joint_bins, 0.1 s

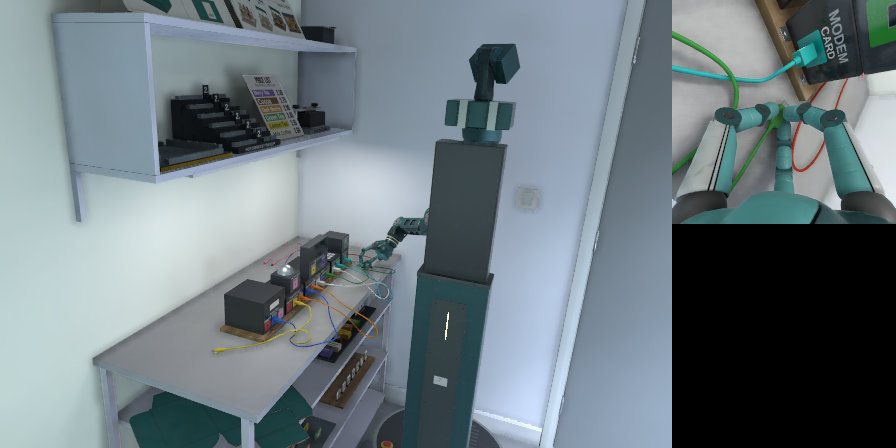R joints -49 26 48 41 -88 -10, 274 467 859, -10 76 -64, 82 43 38, 10, tips 0 -16 152, 7 4 148, -14 8 152. Torso joints 795. Base. Camera -1651 -214 1671, 88 37 -30, 40 -91 4

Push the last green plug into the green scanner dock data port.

128 126 137 128 123 133 0 128 126 129 130 128 128 127 129 129 128 128 128 128
